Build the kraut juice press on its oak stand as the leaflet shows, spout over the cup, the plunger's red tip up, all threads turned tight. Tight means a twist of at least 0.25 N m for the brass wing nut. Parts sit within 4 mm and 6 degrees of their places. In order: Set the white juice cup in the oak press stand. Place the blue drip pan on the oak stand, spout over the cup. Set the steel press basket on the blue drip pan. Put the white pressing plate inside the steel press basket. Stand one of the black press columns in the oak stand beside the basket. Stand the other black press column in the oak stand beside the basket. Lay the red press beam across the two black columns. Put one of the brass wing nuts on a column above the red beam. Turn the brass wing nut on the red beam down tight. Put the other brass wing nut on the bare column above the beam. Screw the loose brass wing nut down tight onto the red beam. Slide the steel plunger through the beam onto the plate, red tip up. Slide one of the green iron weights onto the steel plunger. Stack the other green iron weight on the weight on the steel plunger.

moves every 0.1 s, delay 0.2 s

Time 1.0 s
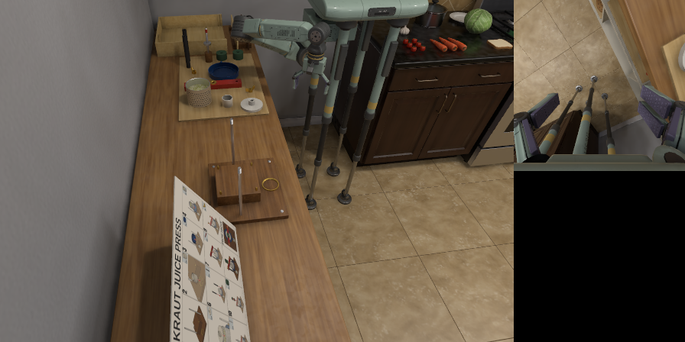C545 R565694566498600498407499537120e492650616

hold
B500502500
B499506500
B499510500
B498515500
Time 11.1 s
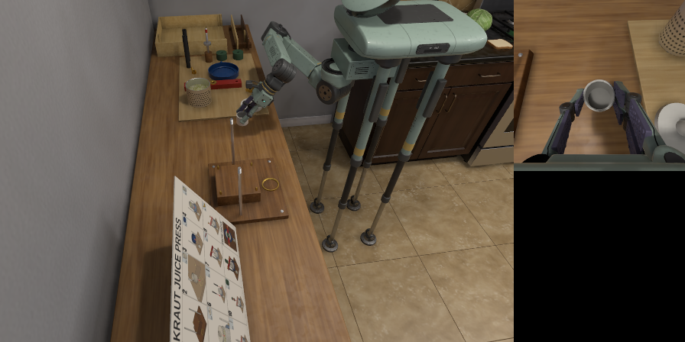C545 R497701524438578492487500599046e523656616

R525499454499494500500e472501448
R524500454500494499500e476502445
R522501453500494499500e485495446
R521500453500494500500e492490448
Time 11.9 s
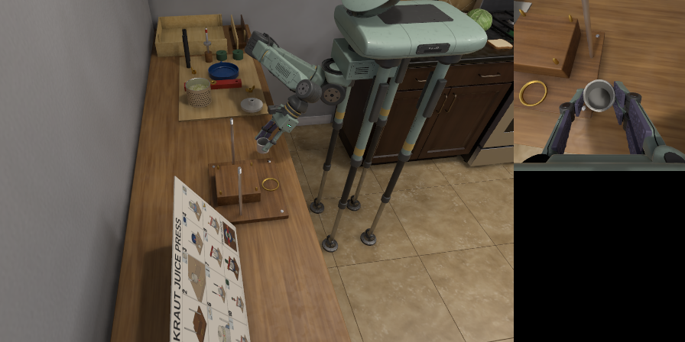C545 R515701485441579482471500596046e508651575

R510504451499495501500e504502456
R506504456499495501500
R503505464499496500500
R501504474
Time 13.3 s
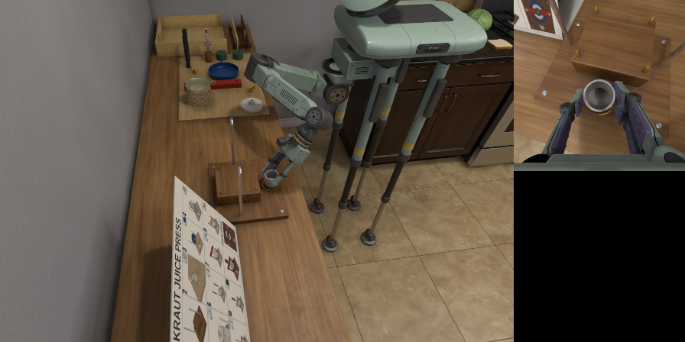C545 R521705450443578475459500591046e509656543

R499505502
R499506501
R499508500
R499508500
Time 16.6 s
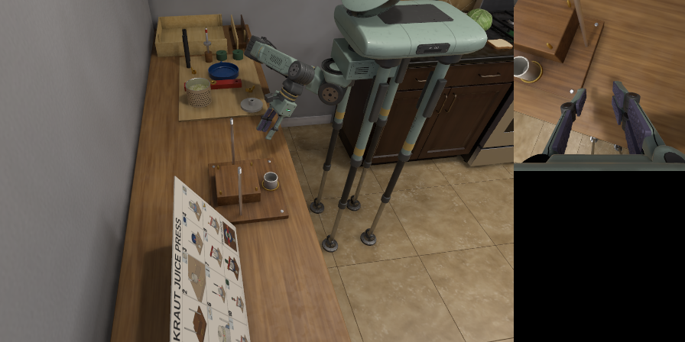C545 R516696501455587478457500590039e509662596

R481502551503499496500e533513553
R481503551503500495500e536511549
R480502551503500496500e534515541
R480502552503499496500e532520535
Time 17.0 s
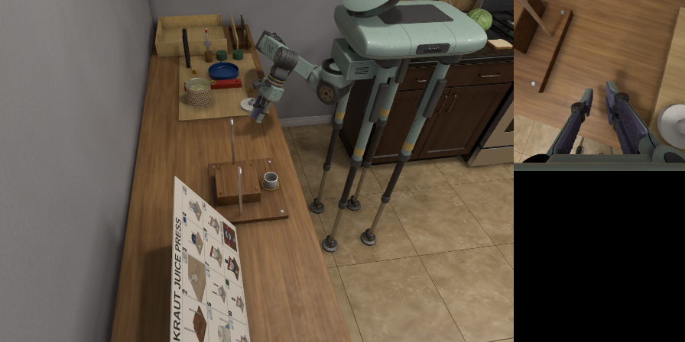C545 R507696524461590481455500589022e522668622

R480502551503499496500e537510533
R480502551503500496500e537505528
R480502551503500496500e536501523
R480502551502499495500e534499519
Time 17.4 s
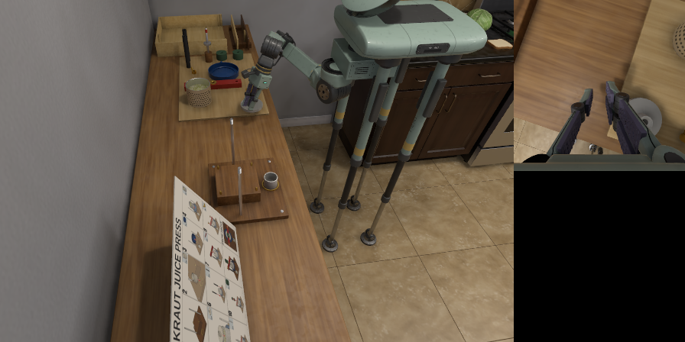C545 R499697547468593483454500589022e538675639

R480501551503499496500
R480502552503500496500e524499511
R480503550503500496500e522493508
R479502551503499496500e517495506
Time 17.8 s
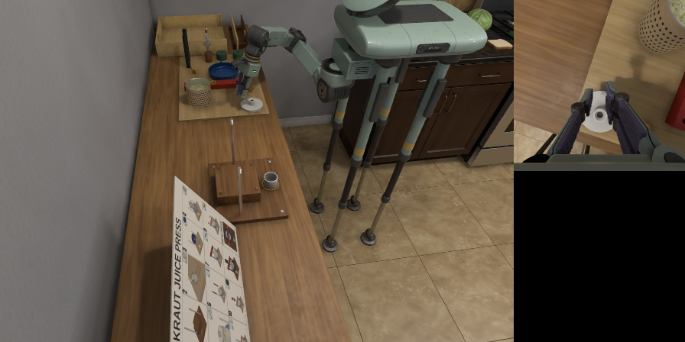C545 R490698570474596486453500588022e552676647

R480502550503499496500e514490503
R480503550503500496500e512485501
R480502550503500497500
R479502551503499497500
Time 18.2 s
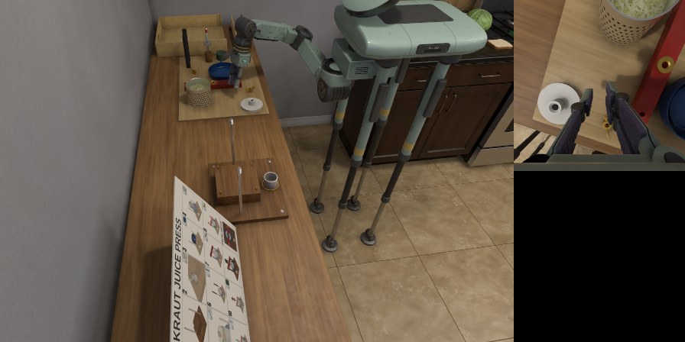C545 R481699595482598489452501588022e562672650

R479503551503499496500e499486496
R479503550503499496500e496483494
R479501551504499497500
R478502551504499497500
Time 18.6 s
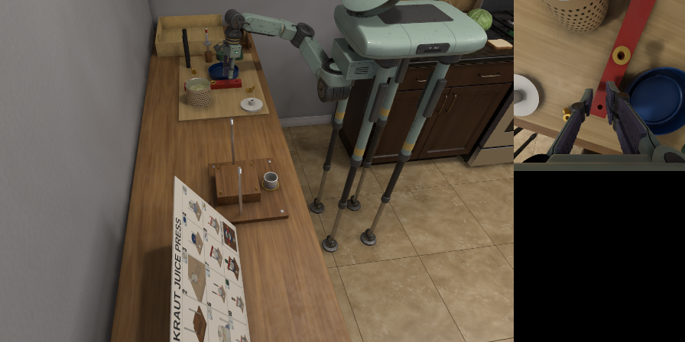C545 R472701618488599492451501587022e561667648

R478503551503500496500
R478504550503500496500
R478504548504499497500
R480504544504499497500
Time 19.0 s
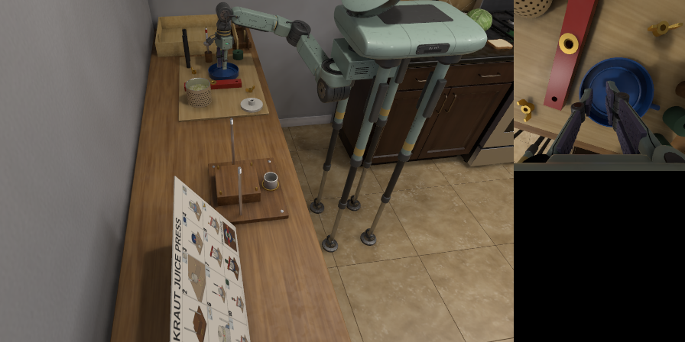C545 R465701638494600495450501587022e555667646

R483505538503499497500
R488506525
R492506514502500499500
R496505506
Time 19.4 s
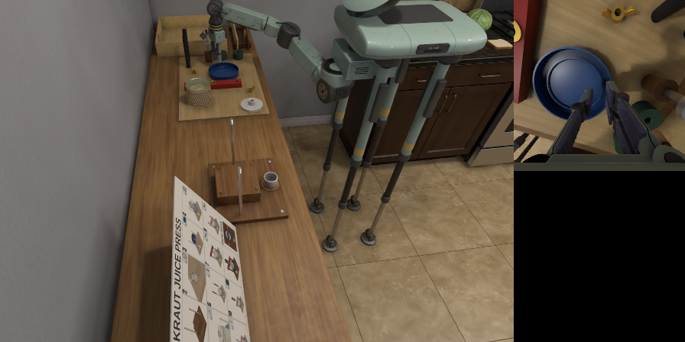C545 R457703657499600498449501586022e542667639

R498505501
hold
hold
hold
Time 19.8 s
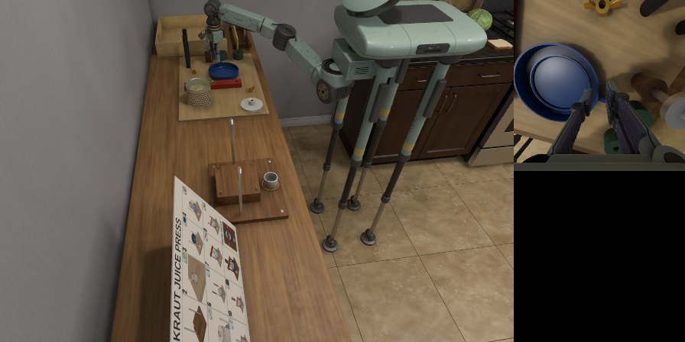C545 R455706661500600500449501586021e539668637

R500508499501500501500
R500516498
R500518499
R500513499
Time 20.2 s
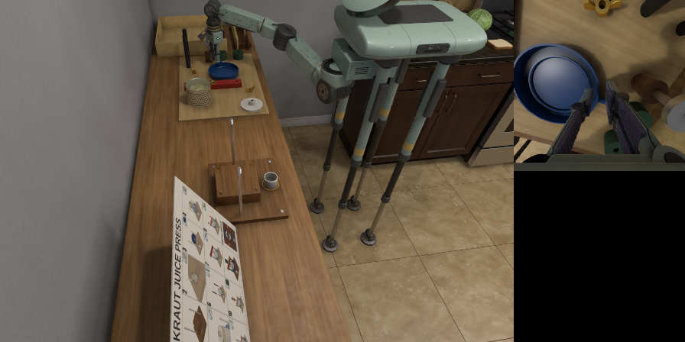C545 R455707661500600500449500586022e540668638

R500507499
R500502500
R500502500500500500479
hold
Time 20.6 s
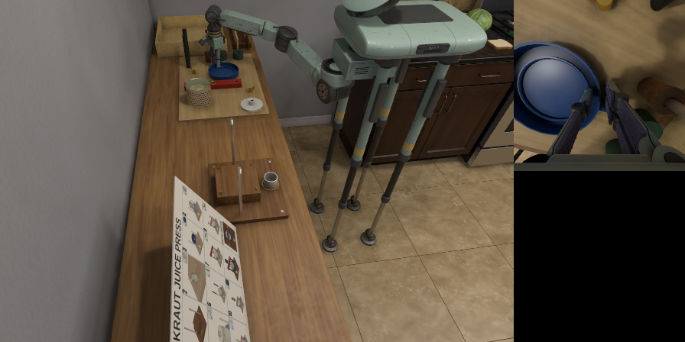C545 R455712661499600501449499586021e541671640

hold
hold
hold
hold
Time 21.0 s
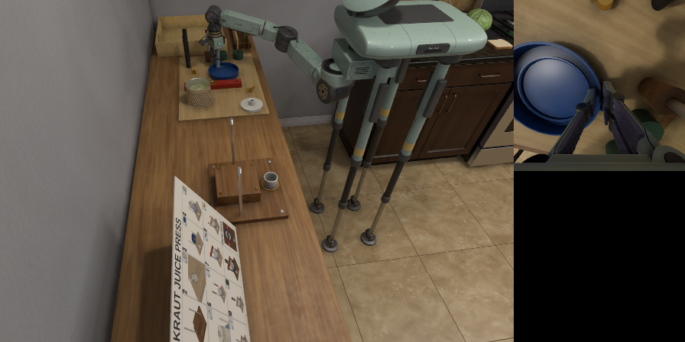C545 R455713661500600501449499586007e541671640

hold
hold
hold
hold
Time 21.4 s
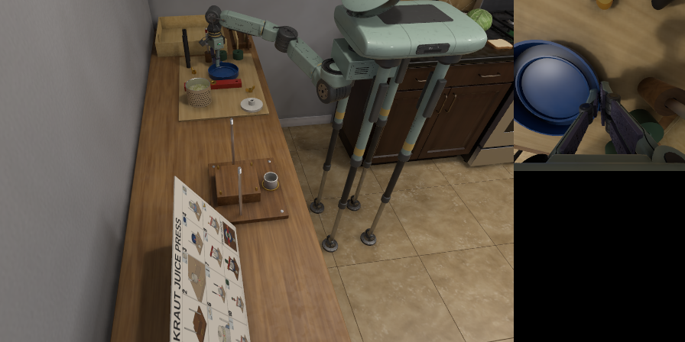C545 R455713661500600501449499586003e542671640

R500486500
R500472499
R505462494
R510458488500501499500
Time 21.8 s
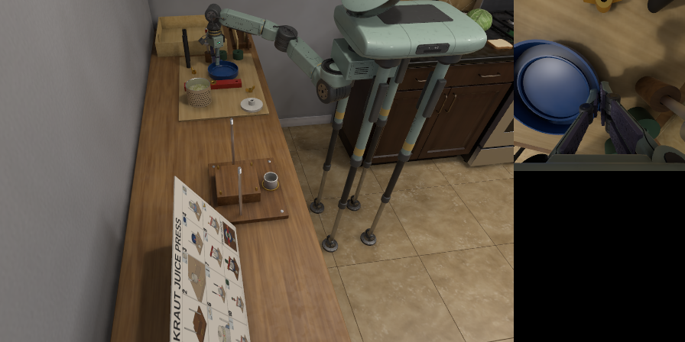C545 R455707661499600501449499586002e541668639

R518459478499503499500
R525465468499505500500
R529472462499506500500
R531476458498506499500
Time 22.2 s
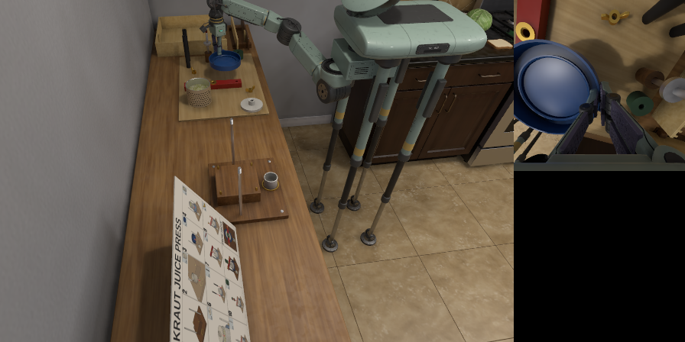C545 R460692653499600501452498588002e544661638

R531482457498506498500
R531485456498507499500
R531488455498508499500
R530490455498508499500e514498505
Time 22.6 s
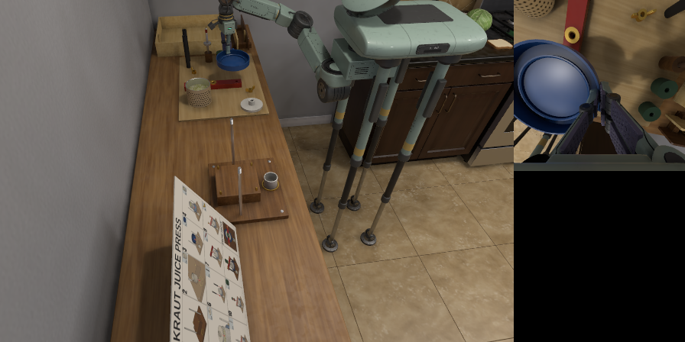C545 R474683635499600502460498592002e557655642

R530491453498508499500e510500504
R530493452498508499500e507500502
R529494452498509499500e503500501
R529495451498509499500e500499500
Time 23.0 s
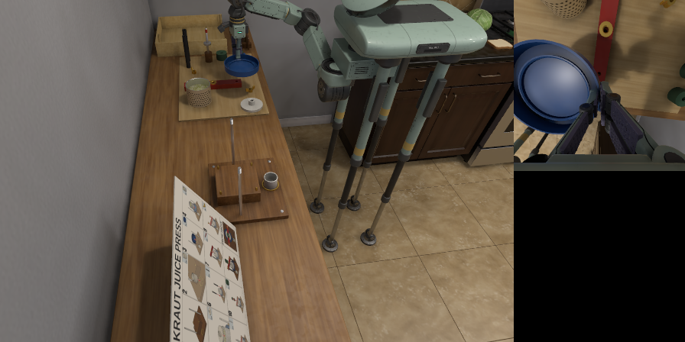C545 R488678612499600501473499596002e565653644

R527496452498509499500e496499498
R527497450498509499500e491501497
R526497449498510499500e486500495
R525498450498510499500e486496493
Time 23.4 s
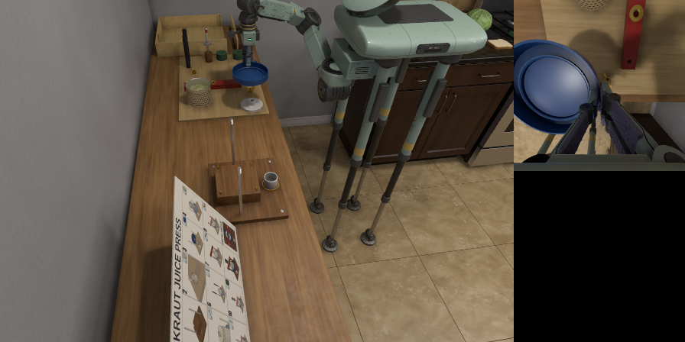C545 R499677594499600501486499599002e565652644

R525499448498510500500e483493490
R524499448498510500500e479493488
R523500448498511499500e475492484
R522501448498511499500e476488480
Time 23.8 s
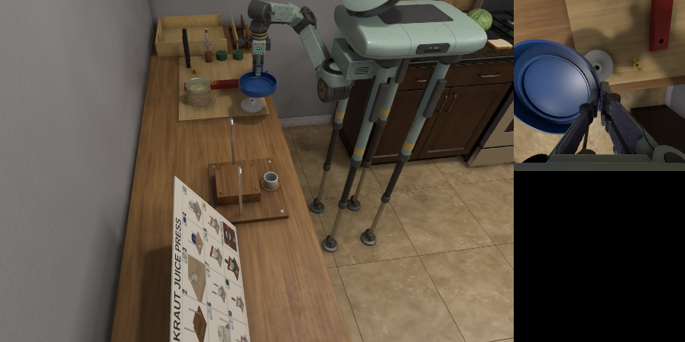C545 R510676572498600500500500600002e560650641

R520501447498511500500e474488477
R520501446498511500500e470489473
R518502445498511500500e463493468
R516503445498512500500e457499462
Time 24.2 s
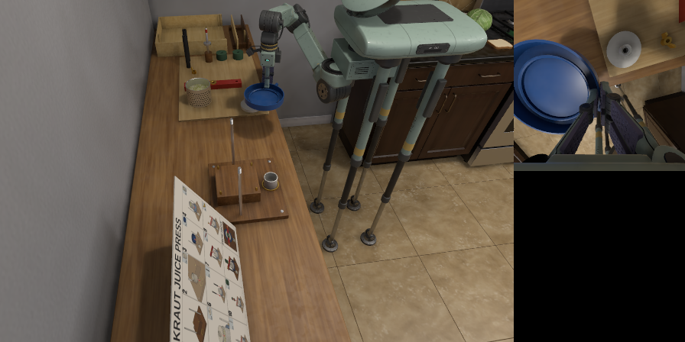C545 R519677549498600500517500599002e549644632

R515504444498513500500e454503456
R513504444498512500500e456505451
R511504444497512500500e458508446
R509505443497513500500e461511443
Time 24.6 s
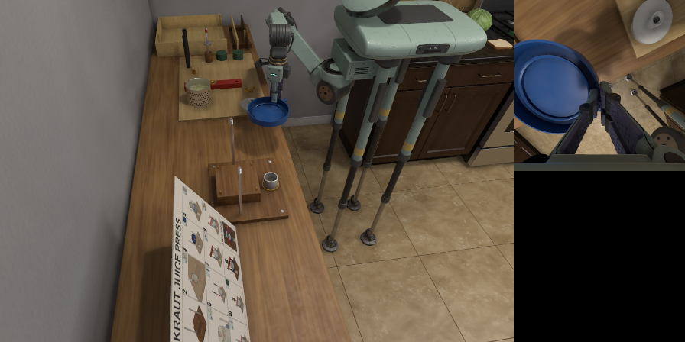C545 R525679526498600500535501594002e532642615

R506505443498514500500e468511441
R503506443498514500500e479505442
R499507444498514500500e485505445
R495507443498515501500e490503446
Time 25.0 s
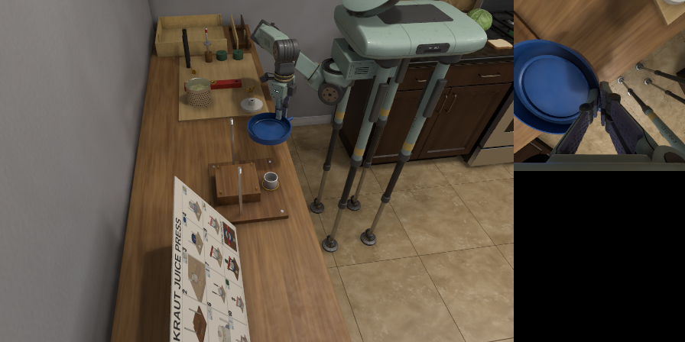C545 R528682499498600500555501584002e513645584

R490509445498515501500
R485509446498515501500
R479509449498515501500
R472510452498516501500
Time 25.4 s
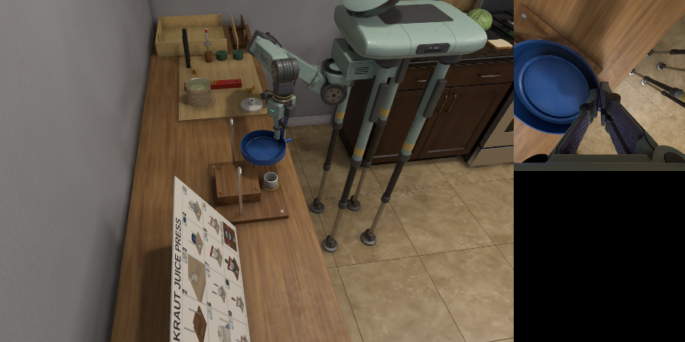C545 R525686475498600500572501569002e511644562

R469510461497514501500
R469510469498512502500
R475507481498508502500
R483505490499504501500
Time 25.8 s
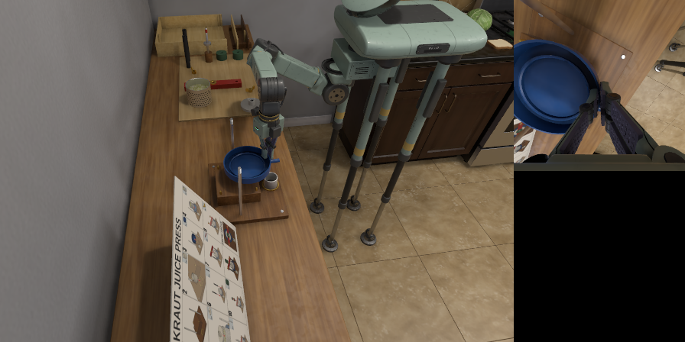C545 R514690459498600499584502554002e512645549

R490504495499502501500
R495504498e497505499
hold
hold
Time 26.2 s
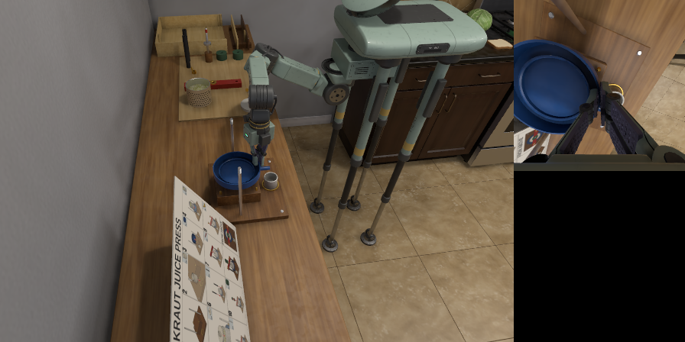C545 R507692455497600499587503549002e512648544

hold
R500500500499500501500
R500502500
R500504500
R500506500
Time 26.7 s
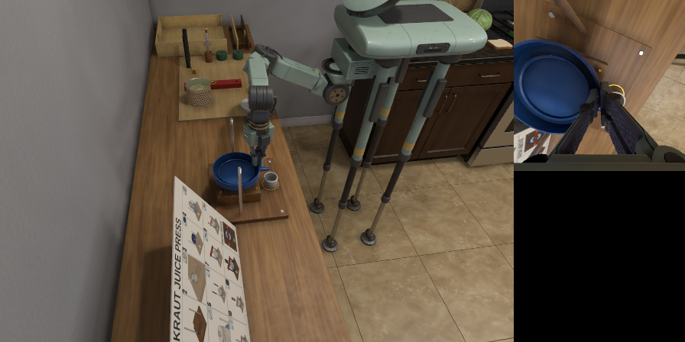C545 R507693455496600498587504549002e512649545

R500509500
R500511500
R500510500
R500507500
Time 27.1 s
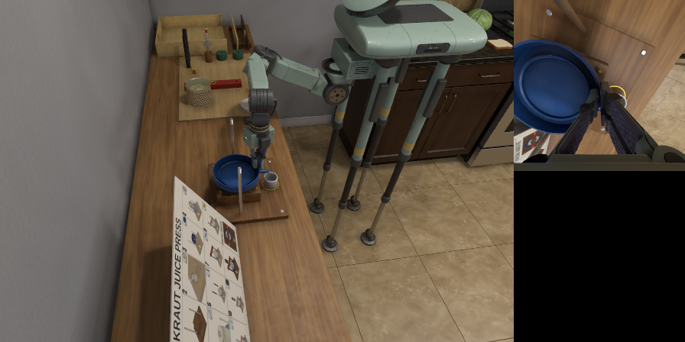C545 R507697455496600498587504549002e511650545

R500503500
hold
R500501500
hold
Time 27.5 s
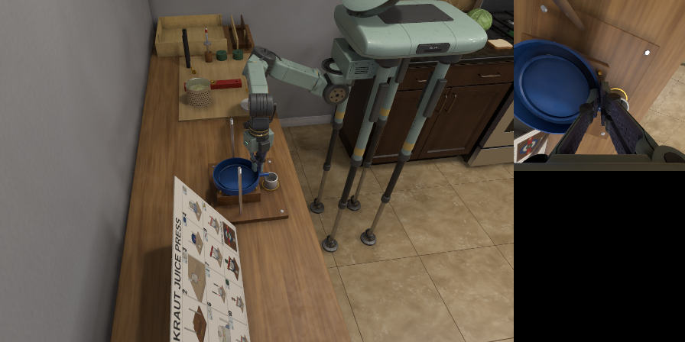C545 R507699455496600498587504549002e510651545

R500501500500500500510
hold
R500501500
hold
hold
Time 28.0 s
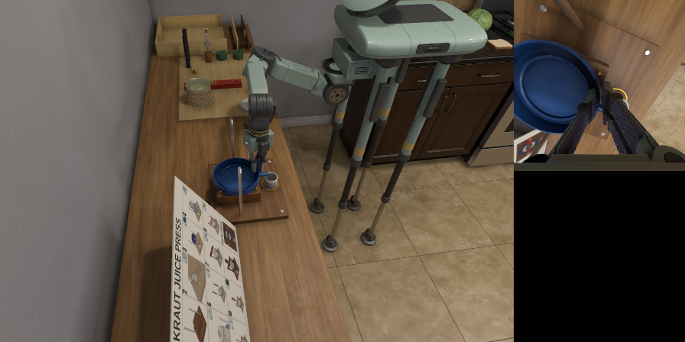C545 R507699455497600498587504549011e510651545

hold
R500489500
R500477501
R502475505501499501500
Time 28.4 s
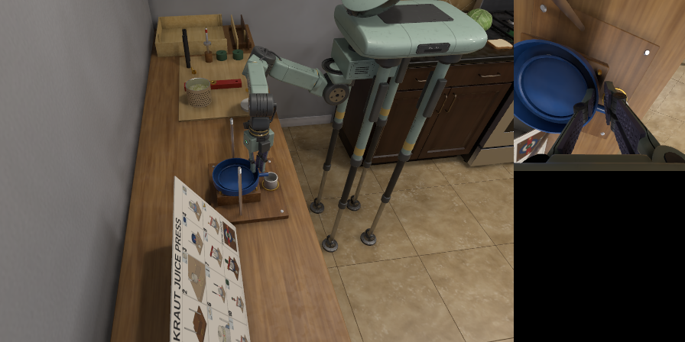C545 R507699455496600498587504549016e511650545

R503480512503497502500
R503485528506494503500
R504487543508491505540
R501491552509489506540e497496533
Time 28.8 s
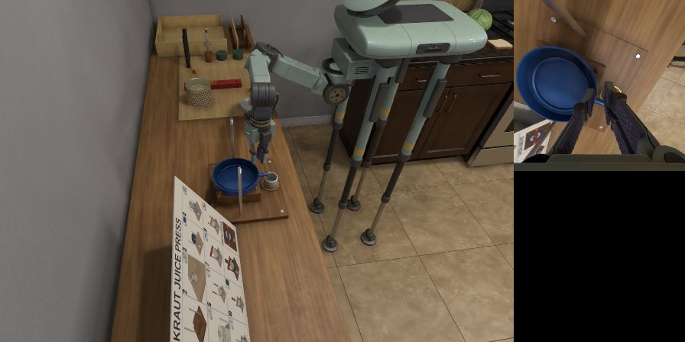C545 R508690457495600500586505551016e512647546

R498494555510489506540e493505534
R493497556510489506540e495503538
R490498556509488507540
R487499556508488507540
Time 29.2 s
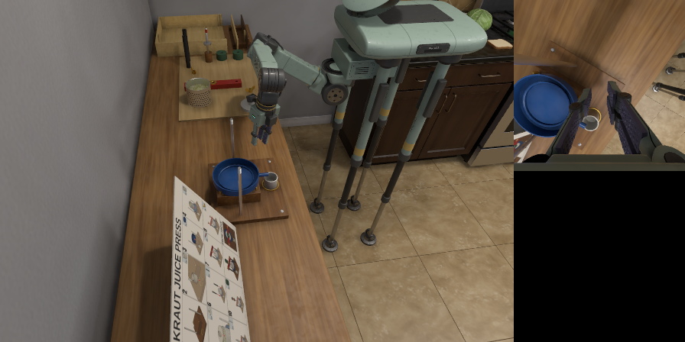C545 R509686478486598511577504564030e512644560

R484500554508489506540
R481500553508489507540e506505545
R479501553507489507540e511502548
R477501552506489507540e515502550
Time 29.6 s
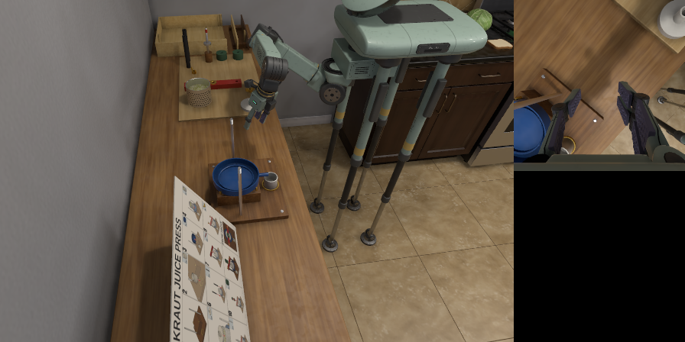C545 R503685505471594519563503578070e514644585

R475501550506490507537e515508548
R473502550505490507500
R471502549505490507500
R470502546504490507500
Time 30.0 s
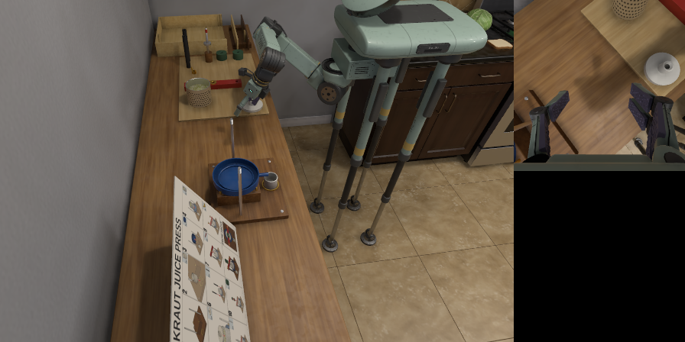C545 R494685525460589521550502586101e519646601

R468502545504490507500
R466502545504491507500
R465503543503491507500
R463503542502491507500
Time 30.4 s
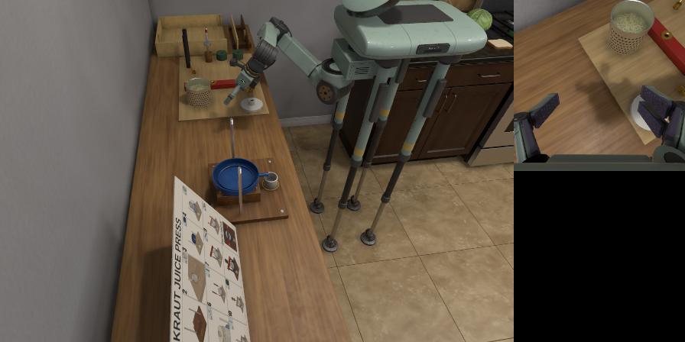C545 R481686546448583519536501593120e528654621

R462503540502492506500
R461503539502492506500
R461503536501492506500
R463503532501493506500
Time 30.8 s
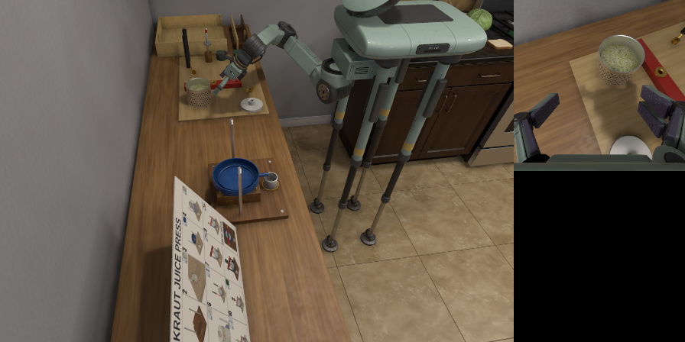C545 R465687565438577514523500597120e538665636

R467503526501495505500
R476504517500497503500
R485504509500498502500
R491503504
